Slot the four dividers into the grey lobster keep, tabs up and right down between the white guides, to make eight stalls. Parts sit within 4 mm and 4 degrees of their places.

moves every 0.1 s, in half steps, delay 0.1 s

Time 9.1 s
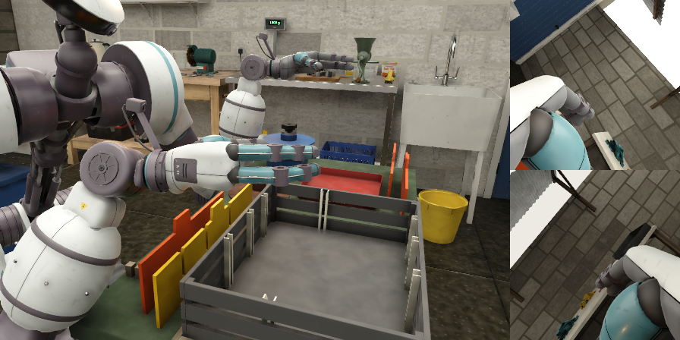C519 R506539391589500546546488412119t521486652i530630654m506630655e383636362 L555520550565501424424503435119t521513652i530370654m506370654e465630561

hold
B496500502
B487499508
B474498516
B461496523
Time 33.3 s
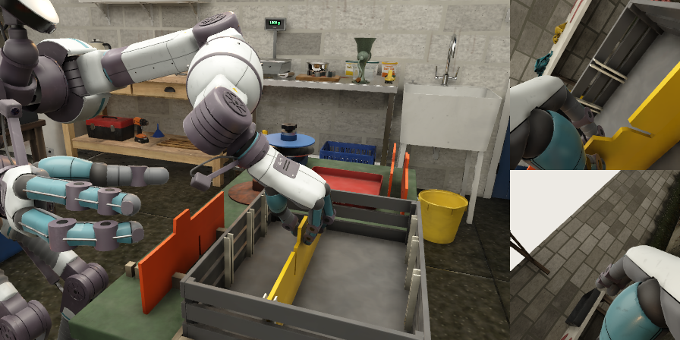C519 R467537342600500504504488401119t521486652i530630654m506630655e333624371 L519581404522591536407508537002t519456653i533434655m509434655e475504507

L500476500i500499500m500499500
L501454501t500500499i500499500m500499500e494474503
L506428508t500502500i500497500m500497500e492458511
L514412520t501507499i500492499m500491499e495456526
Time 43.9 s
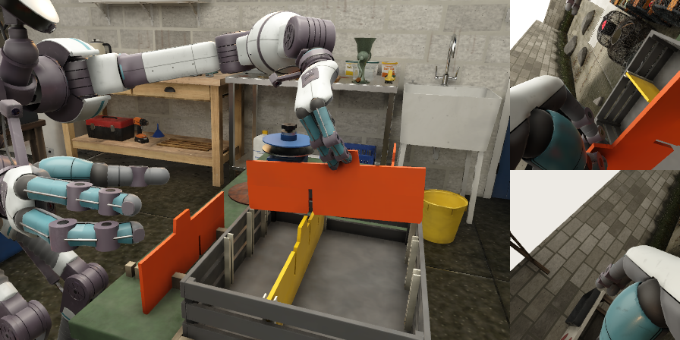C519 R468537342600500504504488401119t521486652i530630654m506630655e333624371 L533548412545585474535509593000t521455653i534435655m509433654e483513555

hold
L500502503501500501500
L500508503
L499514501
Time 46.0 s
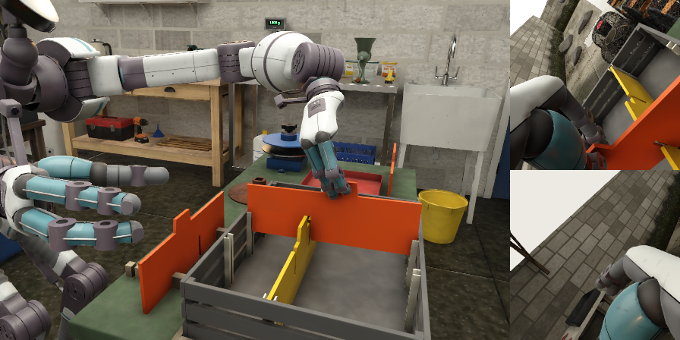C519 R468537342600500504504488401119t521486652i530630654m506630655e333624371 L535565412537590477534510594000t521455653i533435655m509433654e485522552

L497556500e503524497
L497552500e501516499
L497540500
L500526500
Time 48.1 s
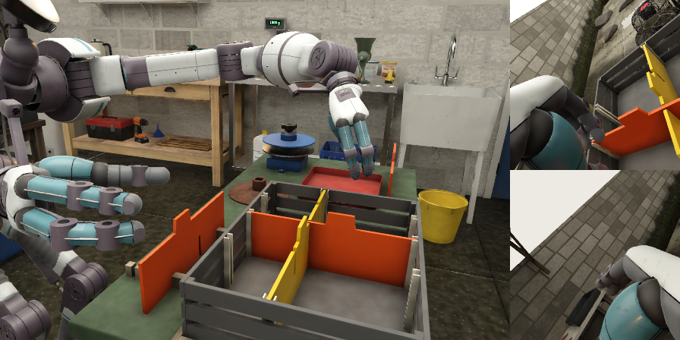C519 R468537342600500504504488401119t521486652i530630654m506630655e333623371 L550560435525594478500522597029t521468653i533418654m509418654e482520568

L562500591486464517500
L563500593486464517500
L563500593487466516500
L563502593486466517500e483504548
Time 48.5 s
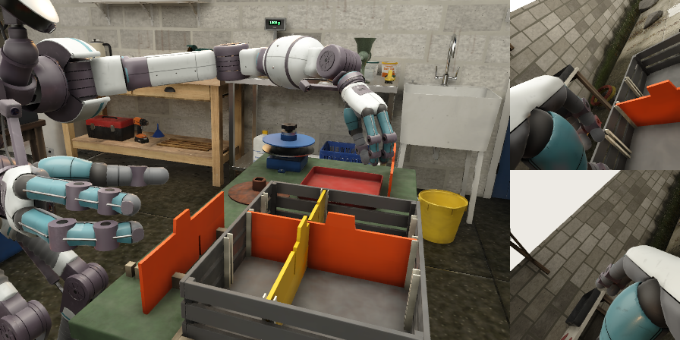C519 R468537342600500504504488401119t521486652i530630654m506630655e333624371 L565560457518595474468531589028t522466653i533418654m509418654e478522584

L562502591486466517500e483498543
Re499498499 L562500594486466520500e483502540
L560498596486466520500e485502535
L559506597487466521500e486506531
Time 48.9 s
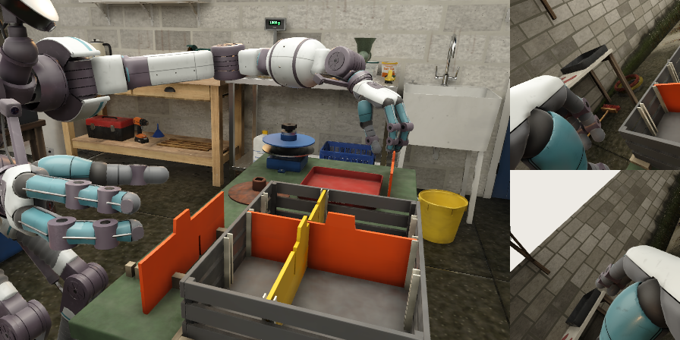C519 R467537342600500504504488401119t521486652i530630654m506630655e333623371 L577561477512594468442533575028t522466653i533418654m509418654e475523592

Re503502500 L559498594486468523500e489502526
L555504596487468527500e490504518
L552504599489468528500e496502513
L550496600489470528500e493494510
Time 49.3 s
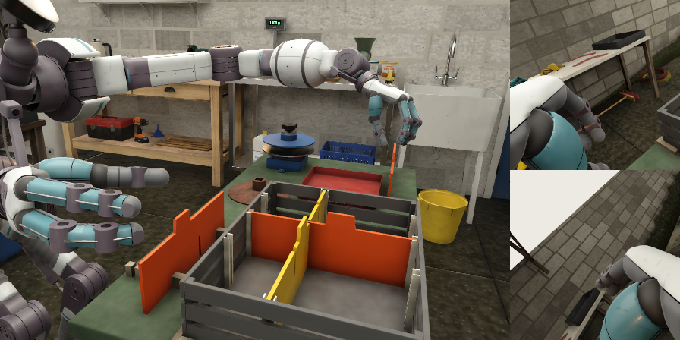C519 R468536342600500504504488401119t521486652i530630654m506630655e333623371 L589561497502592460421526555028t522466653i533418654m509417654e473524597

L545504603492470531500
L542504597492472531500
L535524579499478527500
L530534555502482518500
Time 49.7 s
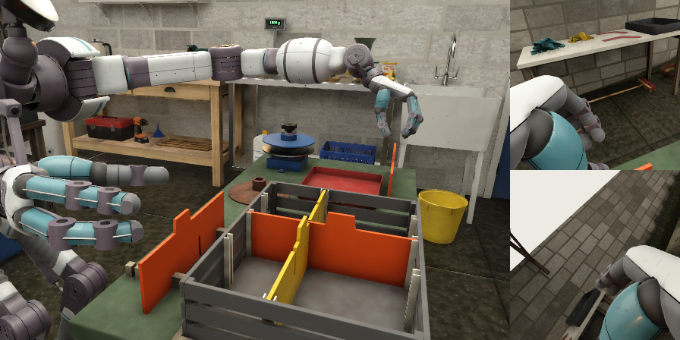C519 R467537342600500504504488401119t521486652i530630654m506630655e333623371 L597562517491588454408510538028t522466653i533418654m509417654e473524595

L520538531503490511500
L509532514503494506500
L500520503
L500506500501500499500
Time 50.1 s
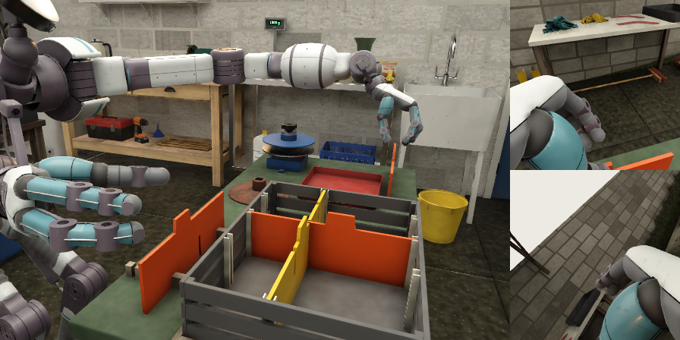C519 R468537342600500504504488401119t521486652i530630654m506630655e333623371 L600569521488588455405504532028t522466653i533418654m509417654e475526593

L500500500
hold
L500502500t500498500m500501500
L501510504t500495500i500504500m500505500
L501520510500498500500e497500506
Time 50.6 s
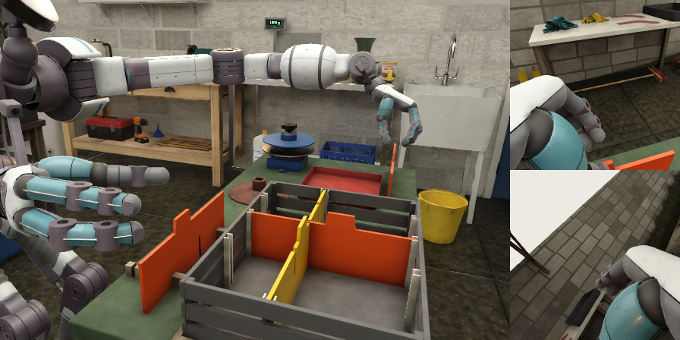C519 R468537342600500504504488401119t521486652i530630654m506630655e333623371 L600569521488588455406504533028t522466653i533418654m509418654e474526593

L503532511t500496500m500505500
L501536507t500496500i500504500m500505500
L501538501t500496500m500505500
L500532500t499496500i500504500m500505500
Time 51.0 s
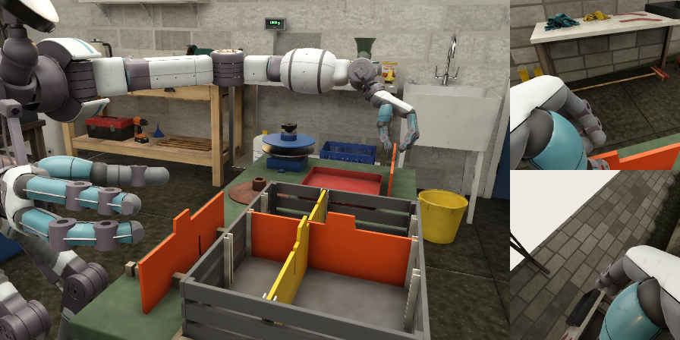C519 R468537342600500504504488401119t521486652i530630654m506630655e333623371 L600575523489588455405504532017t522461653i533422654m509424654e474528594

L500522500t499496500i500504500m500505500
L500512500t500496500i500504500m500505500
Lt500496500i500504500m500505500
Lt500495500i500504500m500502500
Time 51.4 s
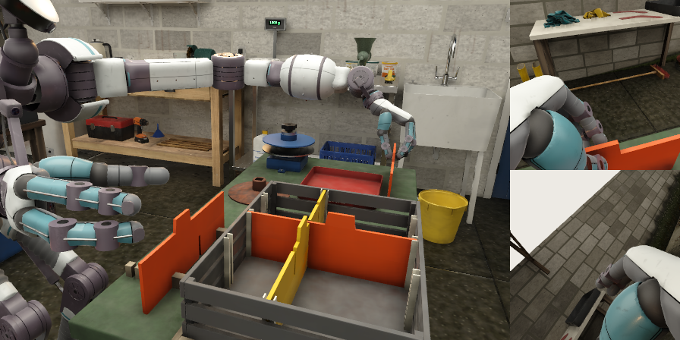C519 R468537342600500504504488401119t521486652i530630654m506630655e333623371 L600580523489588455405504532007t521456653i533427654m509430655e474531594

Lt500501500i500504500m500500499
Li500504500
Lt500494499i500501500m500503499
Lt501484495i499504498m500507497
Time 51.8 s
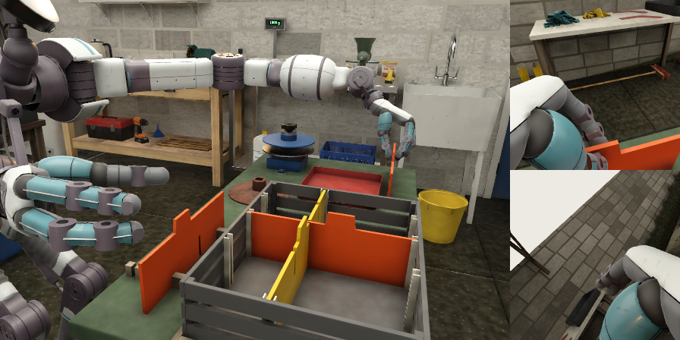C519 R468537342600500504504488401119t521486652i530630654m506630655e333623371 L600580523489588455405504532004t521456654i533432655m509431654e474531594

Lt502476492i498507497m499510496
Lt503475490i498510495m499512494
Lt503477491
hold
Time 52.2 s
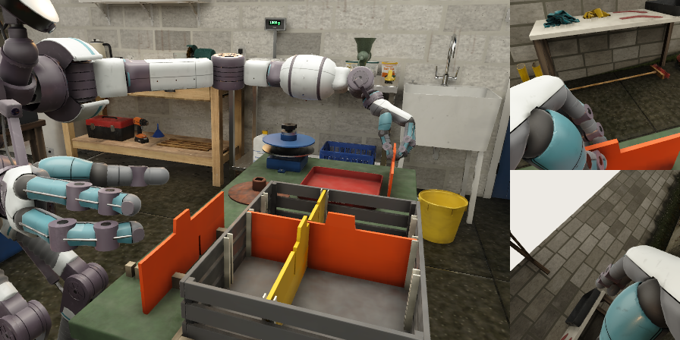C519 R468537342600500504504488401119t521486652i530630654m506630655e333623371 L600580523489589455405504532000t522452653i533431654m510432654e474531594

L500498500m498512494
L500492500
L500482500
L500464500
